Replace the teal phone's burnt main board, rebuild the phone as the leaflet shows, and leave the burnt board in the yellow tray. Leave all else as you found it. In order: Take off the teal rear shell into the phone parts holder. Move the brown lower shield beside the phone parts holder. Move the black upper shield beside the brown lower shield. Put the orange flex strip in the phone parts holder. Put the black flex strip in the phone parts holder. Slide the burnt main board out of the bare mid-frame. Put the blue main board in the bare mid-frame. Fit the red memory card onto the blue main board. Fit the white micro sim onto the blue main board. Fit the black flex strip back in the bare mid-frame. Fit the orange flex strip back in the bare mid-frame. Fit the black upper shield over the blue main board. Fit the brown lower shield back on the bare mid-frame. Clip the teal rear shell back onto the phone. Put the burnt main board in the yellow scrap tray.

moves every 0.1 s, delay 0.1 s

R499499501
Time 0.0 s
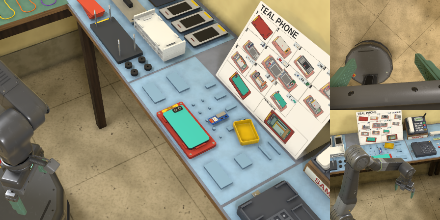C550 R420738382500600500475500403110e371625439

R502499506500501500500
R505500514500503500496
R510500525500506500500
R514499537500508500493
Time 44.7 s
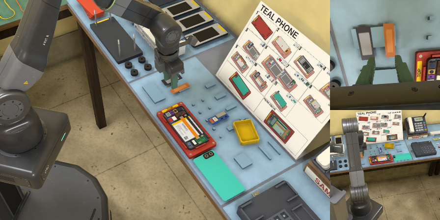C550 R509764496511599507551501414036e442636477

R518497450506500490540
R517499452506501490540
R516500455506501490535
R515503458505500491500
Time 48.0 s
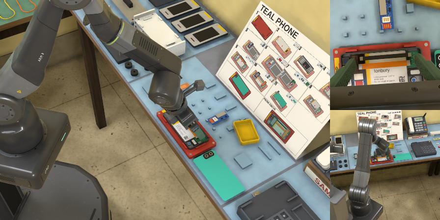C550 R523767458537591521551500414110e450637456

hold
R499499500500500500460
R499499500500500500470
hold
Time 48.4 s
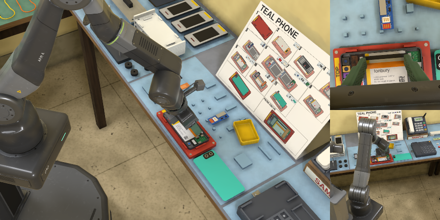C550 R523767458536591521551500414070e450637456

hold
hold
R499501500
R499503500
R499503500
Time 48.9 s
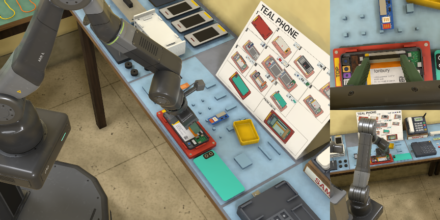C550 R523767458536591521551500414057e450637456

R499502499
R498502498500496500500
R497502497500493500500
R496501497500491500500
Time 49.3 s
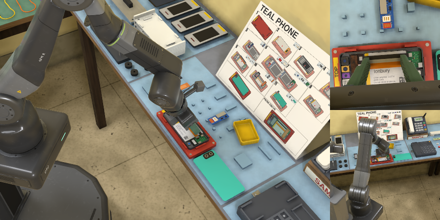C550 R523768458536591522553500415057e451637456

R496501497500491500500
R496501497500491500500
R496501497500491500500
R497501497
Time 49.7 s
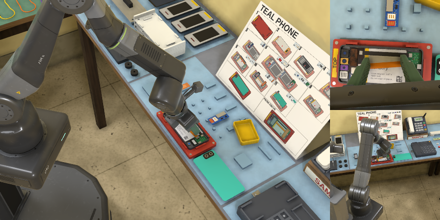C550 R522768457533590527563500422057e451638453

hold
R499498499
R499496500499500500540
R499493501499501500540
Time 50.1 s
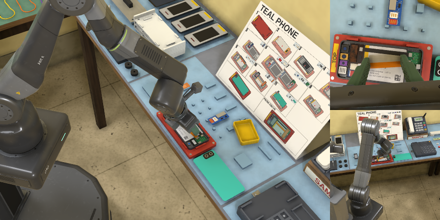C550 R521768457532590529567500425057e451638452

R499491502500501500540
R499493501500501500540
R499497500500501500540
R499500500500500500535
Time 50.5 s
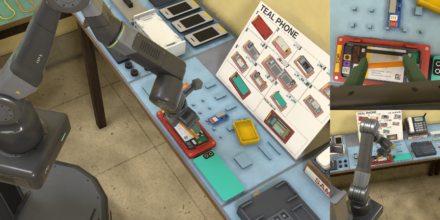C550 R521765457532591528566500425076e449636453

hold
hold
hold
hold
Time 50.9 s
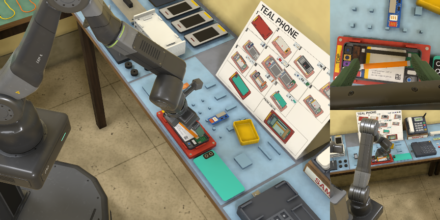C550 R521766457532591528566500425098e449636453

hold
hold
R497503499
R496506499500501499500
R498507499
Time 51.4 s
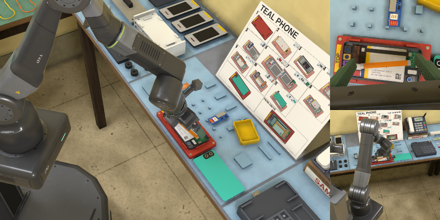C550 R521767457532591527565500424110e450637453

R499506500
R499503500
hold
hold
R499500500500500500497
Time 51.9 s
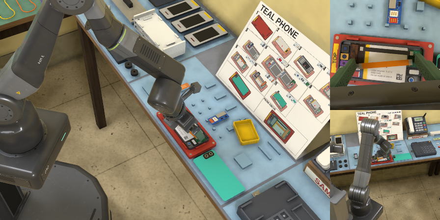C550 R521769457533590527565500424110e451638453

hold
hold
hold
R499500500500500500497
hold
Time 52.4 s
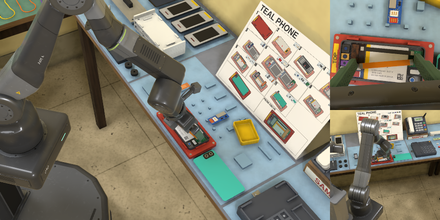C550 R521769457532591528565500424104e451638453

R500499499500500500497
hold
R499500500
hold
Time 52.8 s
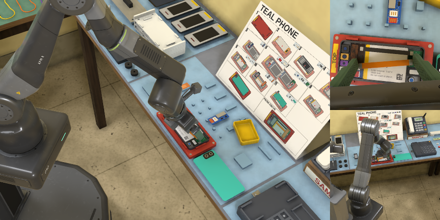C550 R521769457532591528565500424103e451638453

hold
hold
R499496500
R500492499
R507489495
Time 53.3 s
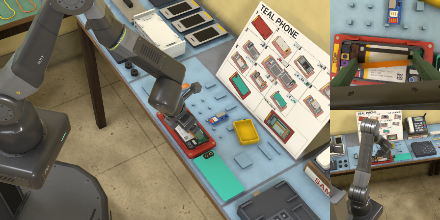C550 R521768457532591528565500424103e451637453

R516489489500502499500
R527491482500504500500
R534492477500504500500
R539495474500505500500
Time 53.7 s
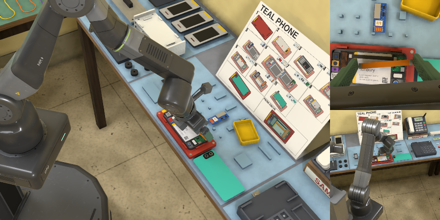C550 R530764451533591526562500422103e452638451

R540498473500505499500
R539499474500505499500
R537500475499505500500
R535504477499504500500
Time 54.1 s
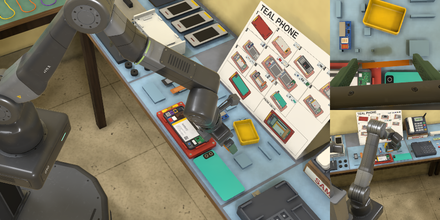C550 R547763440535591524556500417103e460645446

R533509478500504499500
R528512481500504499500
R522514485500503499500
R513513491
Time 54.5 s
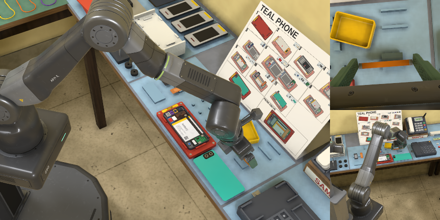C550 R562769430536591522551500414103e471657441

R504511496500501500507
R500505500
hold
hold
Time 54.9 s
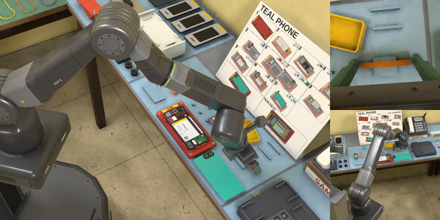C550 R563772429536591521551500414103e473659440

hold
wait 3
R499493500
R496486502
R488482509
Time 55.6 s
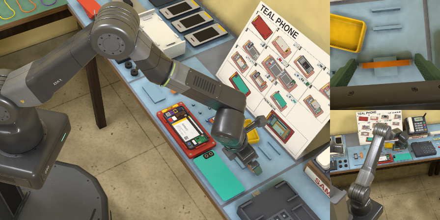C550 R563771429536591521551500414110e473659440

R479483517
R471486524
R465489529
R462493532501500500500
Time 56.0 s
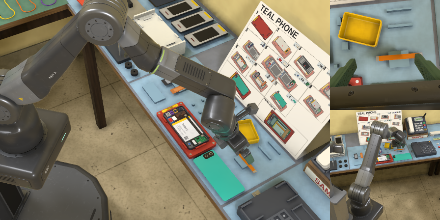C550 R555764436537591521551500414110e466650444

R462497532
R464500529
R467501527
R470503525501499501500
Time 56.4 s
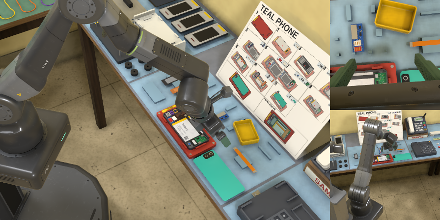C550 R539763449537590522550500414110e456641451

R472505522
R479504516
R486503511
R493501505
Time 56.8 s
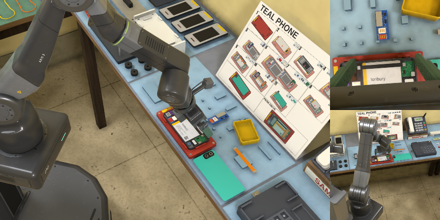C550 R528765459536590523551501414110e451637456

R497500502
hold
R499499500
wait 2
R499503499
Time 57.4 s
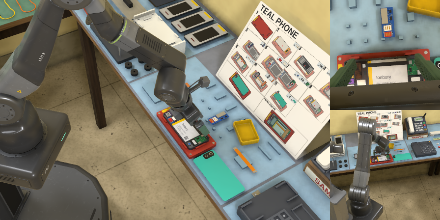C550 R526765461536590523551501414110e450637457

R499506499
R499507500
R499506500
R498504502
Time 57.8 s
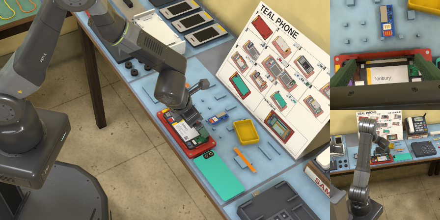C550 R526768460536590523551501414110e452638457

R497501504
R496499505
R496500505
R497500503
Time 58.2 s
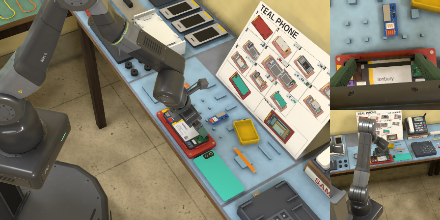C550 R526769462536590523551501414110e452638458

hold
hold
R498499499
R500498497
R502496496500500500500
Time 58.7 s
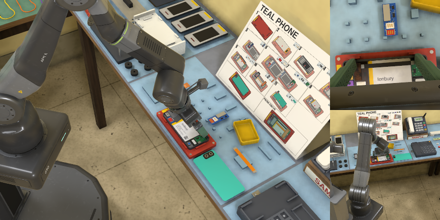C550 R526769462536590523551501414110e452638458

R502495496499500499500
R501496497
R500498499
hold
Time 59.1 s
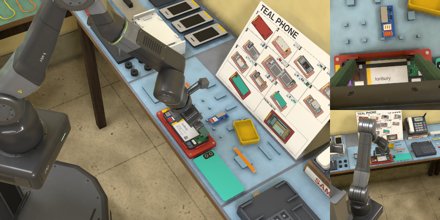C550 R526767461537590522551500414110e451638457

R499499500500501500460
R499499500500501500460
R499499500500500500460
R499499500500499500460
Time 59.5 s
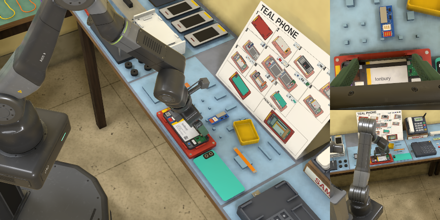C550 R527767461537590522550500414078e451638457

R499499500500500500479
hold
hold
hold
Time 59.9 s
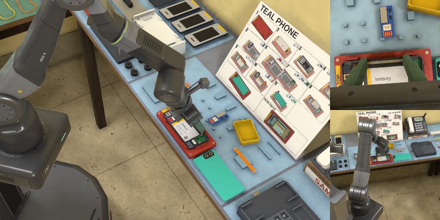C550 R527767461537590522550500414057e451638457

hold
R499501499
R499503499
R499504500
R499502500500499500500
